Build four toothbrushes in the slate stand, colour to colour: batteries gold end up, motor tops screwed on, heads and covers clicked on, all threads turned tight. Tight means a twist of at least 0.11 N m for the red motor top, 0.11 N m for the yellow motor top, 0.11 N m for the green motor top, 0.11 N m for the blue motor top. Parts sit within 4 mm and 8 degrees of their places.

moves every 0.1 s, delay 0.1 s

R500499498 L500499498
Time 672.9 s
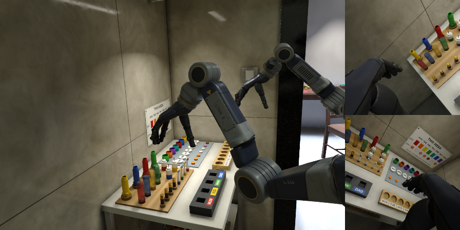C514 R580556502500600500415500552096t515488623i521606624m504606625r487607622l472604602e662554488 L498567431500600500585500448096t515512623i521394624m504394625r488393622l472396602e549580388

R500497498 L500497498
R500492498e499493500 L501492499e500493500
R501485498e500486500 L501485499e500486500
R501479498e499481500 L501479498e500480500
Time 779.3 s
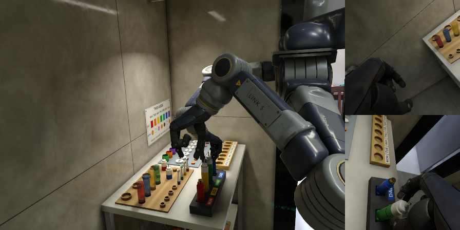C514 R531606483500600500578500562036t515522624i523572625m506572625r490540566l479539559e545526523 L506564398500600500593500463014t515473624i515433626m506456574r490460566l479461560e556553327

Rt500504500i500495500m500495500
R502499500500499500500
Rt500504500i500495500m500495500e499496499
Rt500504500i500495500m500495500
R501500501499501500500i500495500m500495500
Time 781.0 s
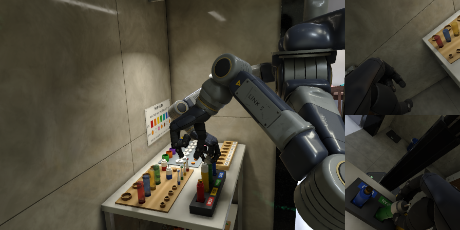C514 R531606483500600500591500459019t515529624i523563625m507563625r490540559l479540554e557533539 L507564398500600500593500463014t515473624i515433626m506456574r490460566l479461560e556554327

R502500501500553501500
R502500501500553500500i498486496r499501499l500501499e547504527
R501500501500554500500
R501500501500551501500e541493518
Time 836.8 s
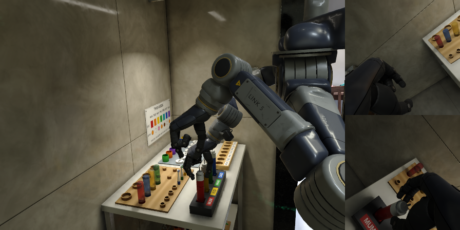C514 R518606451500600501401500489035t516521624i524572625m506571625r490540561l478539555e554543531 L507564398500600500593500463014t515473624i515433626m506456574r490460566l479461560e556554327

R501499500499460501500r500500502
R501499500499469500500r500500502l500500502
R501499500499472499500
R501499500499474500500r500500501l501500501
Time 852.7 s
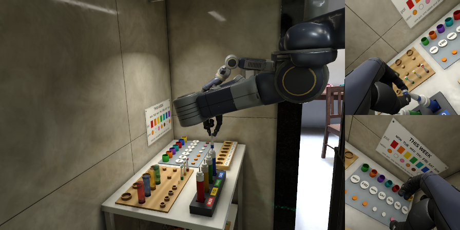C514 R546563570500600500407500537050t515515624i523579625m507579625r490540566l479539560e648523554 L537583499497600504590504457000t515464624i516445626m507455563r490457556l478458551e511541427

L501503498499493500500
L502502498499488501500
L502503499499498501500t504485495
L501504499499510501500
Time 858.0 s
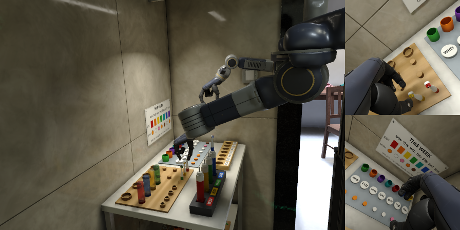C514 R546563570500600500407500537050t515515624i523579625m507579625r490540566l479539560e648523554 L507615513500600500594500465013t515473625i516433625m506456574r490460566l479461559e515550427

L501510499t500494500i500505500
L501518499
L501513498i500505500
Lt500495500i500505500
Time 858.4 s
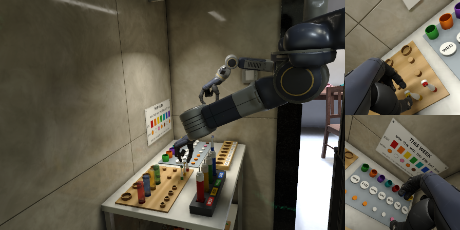C514 R546563570500600500407500537050t515515624i523579625m507579625r490540566l479539560e648523554 L507620513500600499594500465006t515468625i516437625m506456574r490460566l479461559e517552427

Lt500495500i500505500
Lt500495500i501505500
Lt500495500i501506500
L501500499t500497499i501504499
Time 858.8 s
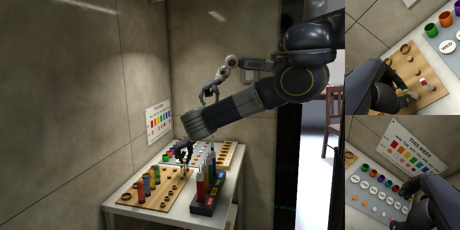C514 R546563570500600500407500537050t515515624i523579625m507579625r490540566l479539560e648523554 L507620513500600500594500465000t515464625i516442626m506456574r490460566l479461559e517552427

Lt500491496i501509496m500500498r500500498l500500498
L501498499t501486494i502513494m500500497r500500497l501500497
L501487498t501485495i502513495m500500497r500500497
L501474495t502486495m500500497r500500497l501499497e492489497
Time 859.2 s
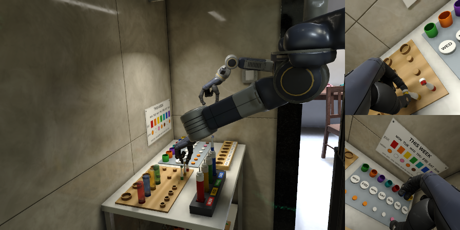C514 R546563570500600500407500537050t515515624i523579625m507579625r490540566l479539560e648523554 L507619513500600500594500465000t515463624i516444625m506456572r490460564l479461557e516552427

L506463482500498500500m500500497r500500497e485486488
L511456467500497500500i502514495m500500497r500500497l500500498e482488479
L514455457500496500500m500500497r500500497l500500498e482490475
L516457452500495500500e484490475
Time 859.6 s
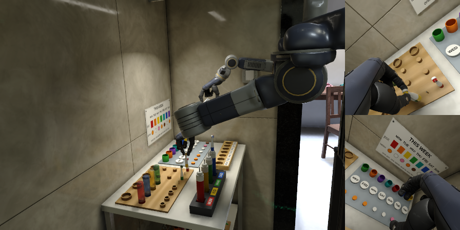C514 R546563570500600500407500537050t515515624i523579625m507579625r490540566l479539560e648523554 L510602504500600500595500468000t515462624i516443625m506456569r490460560l479460554e509546418

L517459450499494500500m500500497r500499497l500499498e487492477
L517461449499494500500e489493478
L518465448499495499500m500500497l500499498e489488479
L518470449499495499500m500500497r499499499l500499499e487476481
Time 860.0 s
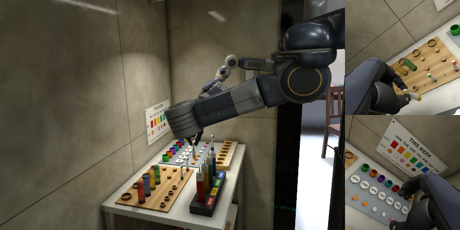C514 R546563570500600500407500537050t515515624i523579625m507579625r490540566l479539560e648524554 L519585482500600501597501476000t515462624i516443625m506456565r490459557l479460552e504542407

L515483458499495500500e489473487
L510496470499496500500e493479491
L505502484m500499499r500498499e496486495
L502502494e498491499
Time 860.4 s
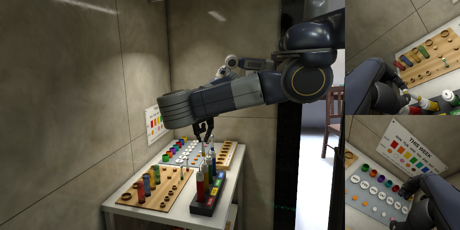C514 R546563570500600500407500537050t515515624i523579625m507579625r490540566l479539560e648523554 L524579467499600500598501482000t515462624i516443625m507456563r490459557l478459551e501534403

L501501499e499494501
Le500498501
hold
hold
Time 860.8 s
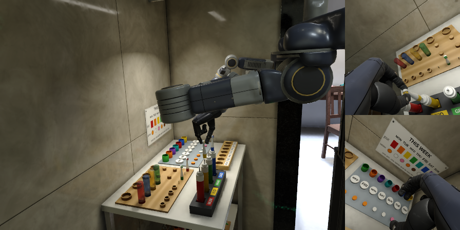C514 R546563570500600500407500537050t515515624i523579625m507579625r490540566l479539560e648523554 L525580467500600500598500482000t515462624i516443625m507455562r490457556l478459551e501531403

L502502498501499503500e500497504
L502504497502498505500e501495507
L502506498502500504500e499491504
L501507499501503501500e499493499
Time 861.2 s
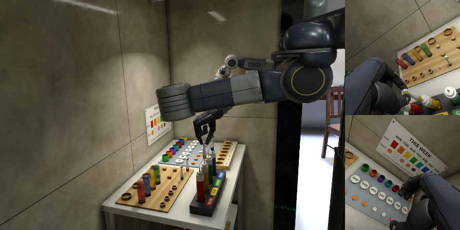C514 R546563570500600500407500537050t515515624i523579625m507579625r490540566l479539560e648523554 L525581466495600501599505484000t515462624i516443625m507455562r490457556l478459551e501529405

L501506498500507500500e498496493
L500505497500510500500e497495488
L500505497500513500500e497494485
L501505498500513500500e496495484
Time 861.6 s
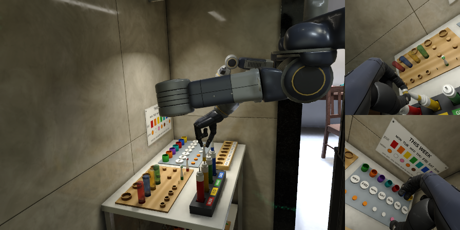C514 R546563570500600500407500537050t515515624i523579625m507579625r490540566l479539560e648523554 L525583466495600502596506472000t515462624i516443625m507455562r490457556l478459551e500526400

L501504498500508499500t503488496
L500504498500503499500
L500504499
hold
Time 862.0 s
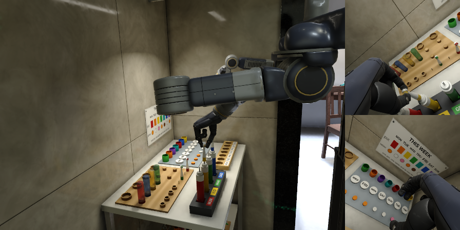C514 R546563570500600500407500537050t515515624i523579625m507579625r490540566l479539560e648523554 L525583466495600503592506462000t516462624i516443625m507455562r490457556l478459551e499526397

hold
hold
L501503498500493500500
L501502498500489500500
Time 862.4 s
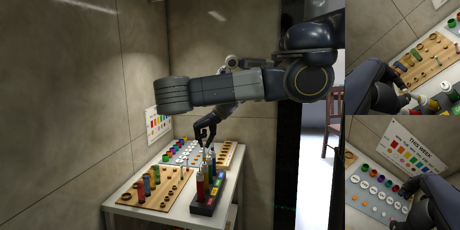C514 R546563570500600500407500537050t515515624i523579625m507579625r490540566l479539560e648523554 L525583466495600503592506462000t516462624i516443625m507455562r490457556l478459551e499526397

L501503498500498500500
L501504498500509499500
L501504497500515499500e497493480
L500504497499514500500e497491483
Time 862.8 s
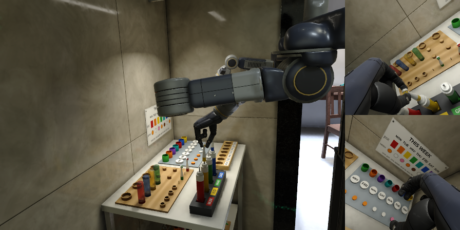C514 R546564570500600500407500537050t515515624i523579625m507579625r490540566l479539560e648523554 L525583466495600504593506464000t516462624i516443625m507455562r490457556l478459551e499527398

L500504497499502500500
L501504499500491500500
L502504500500492499500
hold
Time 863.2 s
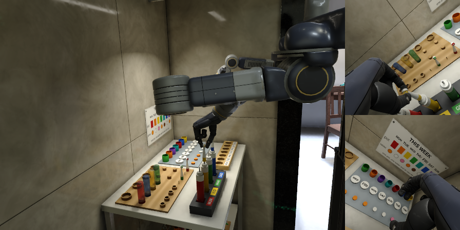C514 R546563570500600500407500537050t515515624i523579625m507579625r490540566l479539560e648523554 L525583466495600504591506460000t517462624i516443625m507455562r490457556l478459551e499525396

hold
hold
L501501497t500491497i502511496
L501500498499501500500t500497499i501504499
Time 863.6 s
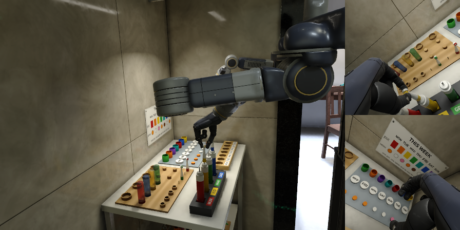C514 R546563570500600500407500537050t515515624i523579625m507579625r490540566l479539560e648523554 L525584466496600504592506462000t517462624i516443625m507455562r490457556l478459551e499526397

Lt500501500i500499500
L501500500500499500500t500502500i499498500
L505501502499499499500t500503500i499497500
L509503505498500498500t500504500i499496500
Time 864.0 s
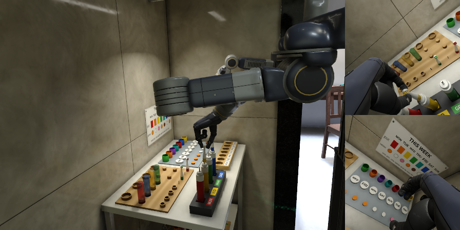C514 R546563570500600500407500537050t515515624i523579625m507579625r490540566l479539560e648523554 L525584466496600503592505462002t516465624i516441626m507455562r490457556l478459551e499527398

L511503507498500497500t499510500i499490500m500501505r500502504l500501502
L511504507498500497500m500501504r500501504l500502505
L507510504m500501508r500502507l500501504e502503509
L502516500m500500505e501506502
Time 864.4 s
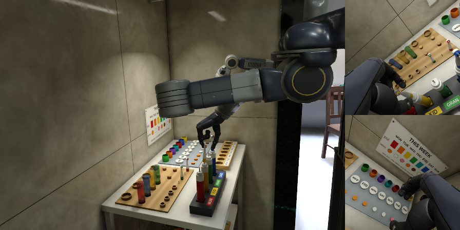C514 R546563570500600500407500537050t515515624i523579625m507579625r490540566l479539560e648523554 L529586469500600500592500462013t515473624i515433626m507456566r490459559l478460553e500529403

L500517498m500499504r500500503l501500502e502509500
L501516498m500500502r500500502e501507500
L502516498m499500502r500500502l500500502e501506501
L503519497m499500503r500501504l500500502
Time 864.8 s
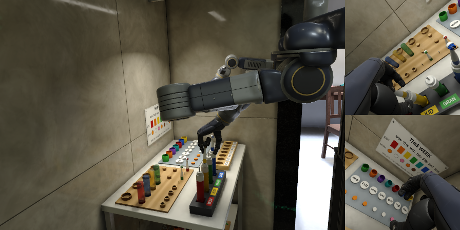C514 R546563570500600500407500537050t515515624i523579625m507579625r490540566l479539560e648523554 L530592470499600500592501462017t515475624i515431626m507456571r490459563l479460557e501531404

L503518497
Lm500500504r500500504
Lm500499505r500501506l501500501
hold
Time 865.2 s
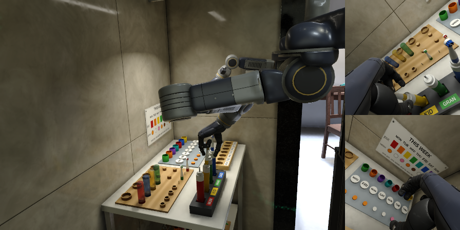C514 R546563570500600500407500537050t515515624i523579625m507579625r490540566l479539560e648523555 L530594470498600500592502462016t515475624i515431626m506457571r490459562l478460559e501532405

L502511497t500498501i500503500m500500505r500500506l500501501
L502498497t500496500i501506499m500500503r500500504
L500485499t500491498i501511497m500499500r500499501l500500498
L492478508t500499500i500499500m500500501r500500501l501500500e498487498
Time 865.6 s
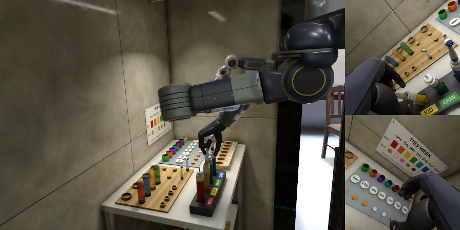C514 R546564570500600500407500537050t515515624i523579625m507579625r490540566l479539560e648524555 L530591470499600499592500462009t515471624i516437624m507457574r490460565l478461559e501531404

L486481518501499499500i500496501m500500501e499486503
L480503529t500504501l500500501e502499508
L474525536501499500500i500499500e505511512
L470536538e507515515
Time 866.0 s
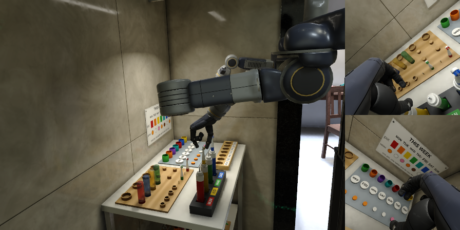C514 R546563570500600500407500537050t515515624i523579625m507579625r490540566l479539560e648524554 L522590480500600500593499463012t515473624i516433625m507457575r490460566l479461559e501528406

L470539537501499500500i499500500e509517518
L472539536e511518521
L474536533501499501500e513517523
L480529526
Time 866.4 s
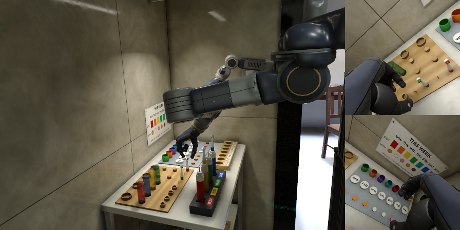C514 R546563570500600500407500537050t515515624i523579625m507579625r490540566l479539560e648523554 L507609498500600499594499465013t515473624i515433625m507457575r490460566l478461559e506537417

L487521517
L494511508
L498503502
hold
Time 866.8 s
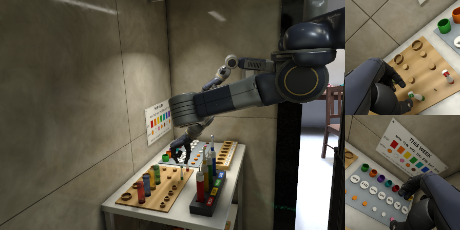C514 R546563570500600500407500537050t515515624i523579625m507579625r490540566l479539560e648523554 L503615503500600500594500465013t515473624i515433625m507457575r490460566l478461559e508540420

hold
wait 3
L502500499
hold
hold
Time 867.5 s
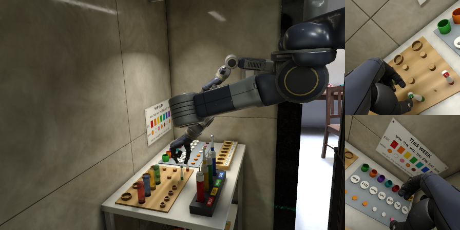C514 R546563570500600500407500537050t515515624i523579625m507579625r490540566l479539560e648523554 L503615503500600500594500465013t515473624i515433625m507457575r490460566l478461559e508540420

hold
L500509498t500495500i501505500
L500518498
L501513498t500495500i501505500
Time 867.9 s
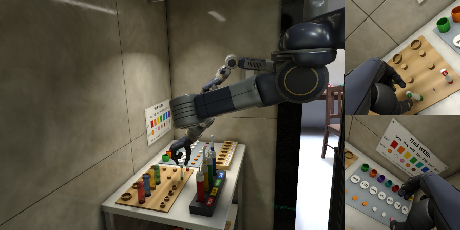C514 R546563570500600500407500537050t515515624i523579625m507579625r490540566l479539560e648523554 L503618503500600500594500465010t515471624i515436625m507457575r490460566l478461559e508541420

Lt500495500i500505500
L500500499t500496500i500505500
Lt500496500i500505500
Lt500495500i501505500
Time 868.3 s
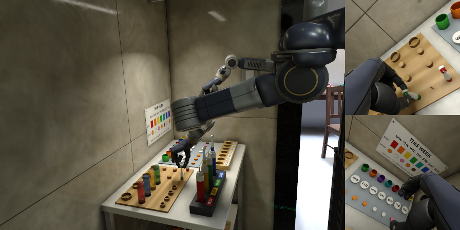C514 R546563570500600500407500537050t515515624i523579625m507579625r490540566l479539560e648523554 L503620503500600500594500465001t515465625i516442626m507457575r490460566l478461559e509543421

Lt500499499i500502499
Lt500494498i501507498m500500499r500500499l500500499
L501498498t501488496i502511496m500500497r500500497l501500497
L501489498t501485495i502514495e498493502
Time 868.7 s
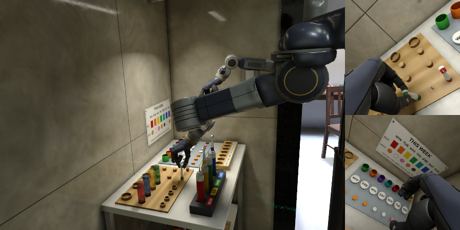C514 R546563570500600500407500537050t515515624i523579625m507579625r490540566l479539560e648523554 L503620503500600500594500465000t515464624i516444626m507456574r490460566l478461559e509543421

L502479498m500500497r500500497l501499497e495487500
L508467493500498500500t502485495i503514494m500500497r500500497l501499497e493484496
L515458487500497500500t502486495m500500497e492481495
L521454482500496500500m500500497r500500497l500500498e493481495
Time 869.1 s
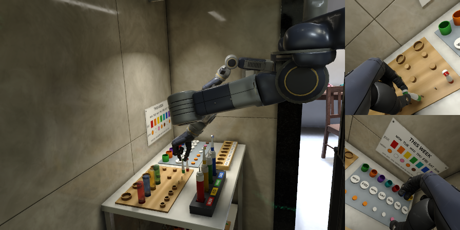C514 R546563570500600500407500537050t515515624i523579625m507579625r490540566l479539560e648523554 L505609501500600500594500467000t515463624i517444625m507456570r491460561l479460555e507538420

L526454479500495500500e494481496
L530456477500495500500i501514495m500500497r499500497l500500498e496481499
L531458475499495500500e499484503
L532462474499494499500m500500497r500499498l500499498e500488504
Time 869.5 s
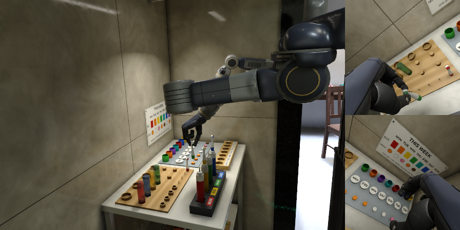C514 R546563570500600500407500537050t515515624i523579625m507579625r490540566l479539560e648523554 L517589493499600501596501473000t515463624i517444625m507456567r490460558l479460553e504530417

L532469475499494499500e501483507
L526482479499495500500m500499498l500499499e502480509
L519495485500496500500m500499498r499499499l500499499e503482509
L511502492e503486507
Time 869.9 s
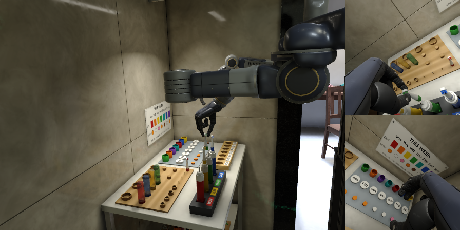C514 R546563570500600500407500537050t515515624i523579625m507579625r490540566l479539560e648524554 L530579484500600500598500481000t515463624i516444626m507456564r491459557l478459551e505522420

L504502496e501492502
L501501498t503486495r500498499e500497501
Le501498501
hold
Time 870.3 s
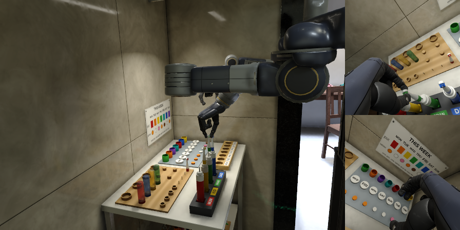C514 R546563570500600500407500537050t515515624i523579625m507579625r490540566l479539560e648523554 L531579483500600500598500482000t515463624i516444626m507455563r490458556l478458551e505518421

hold
L501501499501500503500
L502504498502501506500
L502506498501502505500
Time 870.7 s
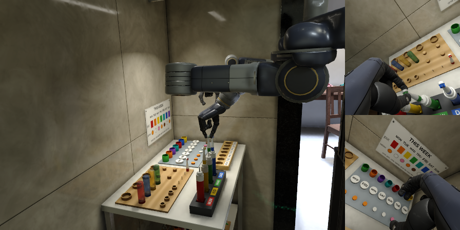C514 R546563570500600500407500537050t515515624i523579625m507579625r490540566l479539560e648523554 L531580483495600502598505482000t516463624i516444626m507455563r490457556l478458550e506518423

L501508498500503502500
L500507498500507500500
L500505498500510500500
L500505498501513500500
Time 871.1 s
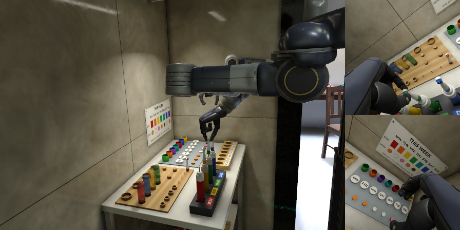C514 R546563570500600500407500537050t515515624i523579625m507579625r490540566l479539560e648523554 L531583483494600502596506474000t516463624i516444626m507455563r490457556l478458550e506519422

L500505498500513499500
L500504497499508499500
L500504498500503500500
Lt501487496
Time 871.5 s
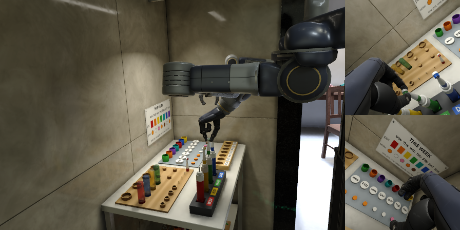C514 R546563570500600500407500537050t515515624i523579625m507579625r490540566l479539560e648523554 L531583483494600503591507460000t516462624i516444626m507455563r490457556l478458550e504518418

hold
hold
L502503497500493500500e504502508
L502502497501489501500
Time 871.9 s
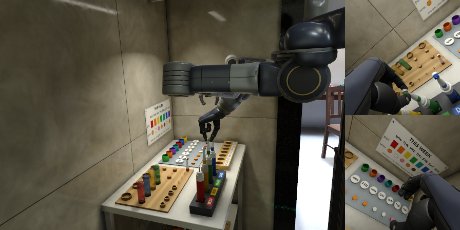C514 R546563570500600500407500537050t515515624i523579625m507579625r490540566l479539560e648523554 L531583483494600504592507461000t516463624i516444626m507455563r490457556l478458550e503518417

L501503498501498501500
L500504499500509500500
L500504497499515500500e494493486
L500504496500514500500
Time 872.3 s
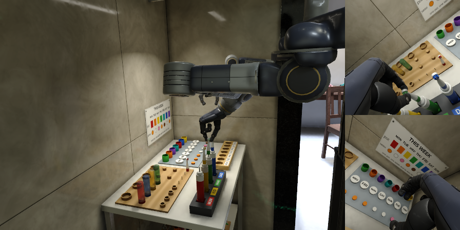C514 R546563570500600500407500537050t515515624i523579625m507579625r490540566l479539560e648523554 L532583483493600505589509456000t515463624i516444626m507455563r490457556l478458550e503517417

L500504497500502499500
L500504499499491499500
L501503500500492500500
L501502499500497500500
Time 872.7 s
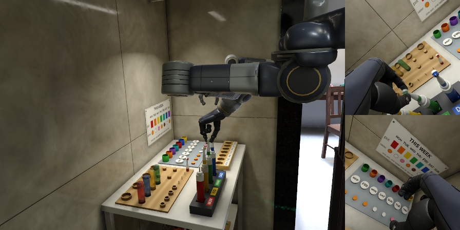C514 R546563570500600500407500537050t515515624i523579625m507579625r490540566l479539560e648523554 L532584483493600505591508459000t515463624i516444626m507455563r490457556l478458550e504518418

hold
hold
L500500498t502490497i502512496
L500500499500501500500t501497499i501504499
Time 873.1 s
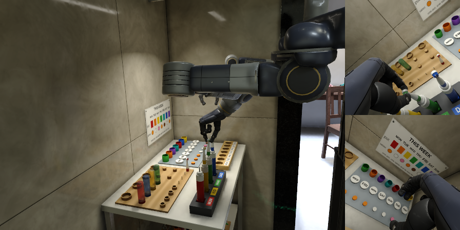C514 R546563570500600500407500537050t515515624i523579625m507579625r490540566l479539560e648523554 L532584482493600505591508460000t515463624i516444626m507455563r490457556l478458550e504518418

L500500499500500500500t500501500i500499500
L501500499t500502500i500498500
L506501502499499498500t500503500i499497500
L510502505497500496500t500504500i499496500
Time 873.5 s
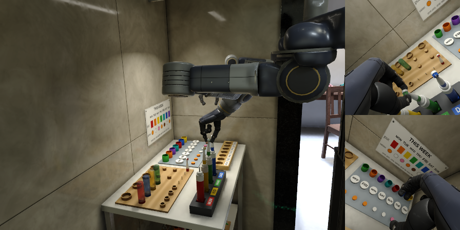C514 R546563570500600500407500537050t515515624i523579625m507579625r490540566l479539560e648523554 L532584483495600504591507460002t515466624i516441626m507455563r490457556l478458550e504518419

L511503506497500496500t500510500i499489500m500501505r500502504l500501504
L510504506498500496500m500501504l500501503e505501510
L506510503m500501508r500502507l501502506
L502515500l500500503
